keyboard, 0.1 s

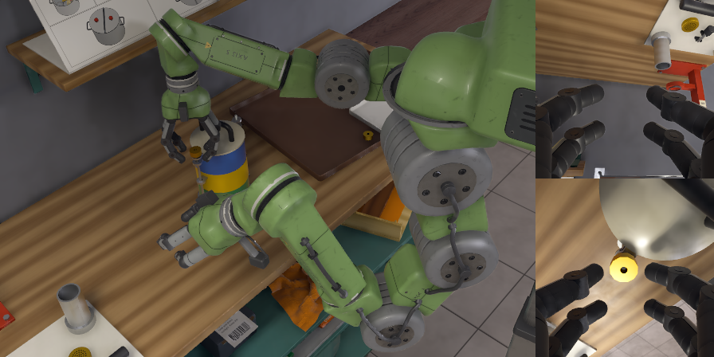R -199 797 981, 0 100 -7, 100 0 2, 34, tips 19 -25 146, 18 25 147, -18 25 147, -18 -25 147. L -176 721 676, -63 67 41, -54 0 -84, 35, tips 18 26 147, 18 -26 146, -18 -26 146, -18 26 146. Base. Camera 997, -4 67 74, 100 6 0

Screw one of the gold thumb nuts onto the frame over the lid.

R> d2 r1 w2 q12
